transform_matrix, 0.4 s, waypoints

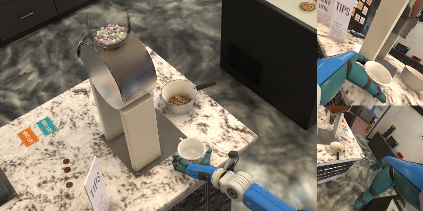R 509 -340 394, 0 0 -100, 100 0 0, 96, tips 15 -12 123, 21 106 124, 4 106 125. L 658 203 46, 51 -78 -38, -84 -55 0, 96, tips 15 13 123, 21 -106 124, 4 -106 126. Base. Camera 321 1018 1282, 32 -59 -74, -91 -40 -8
right matrix: 0.000 1.000 -0.003 0.509 1.000 0.000 0.002 -0.340 0.002 -0.003 -1.000 0.394; gripper: 0.096; thumb: 0.015 -0.012 0.123; index: 0.021 0.106 0.124; middle: 0.004 0.106 0.125
left matrix: 0.205 -0.837 0.507 0.658 -0.315 -0.547 -0.776 0.203 0.927 -0.001 -0.376 0.046; gripper: 0.096; thumb: 0.015 0.013 0.123; index: 0.021 -0.106 0.124; middle: 0.004 -0.106 0.126
base: 0.000 0.000 0.000

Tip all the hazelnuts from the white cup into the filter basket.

right matrix: 0.000 1.000 -0.001 0.509 1.000 0.000 0.001 -0.339 0.001 -0.001 -1.000 0.395
left matrix: 0.205 -0.836 0.509 0.618 -0.316 -0.549 -0.774 0.266 0.926 -0.002 -0.377 0.099; thumb: 0.015 0.014 0.122
base: 0.000 0.001 -0.001
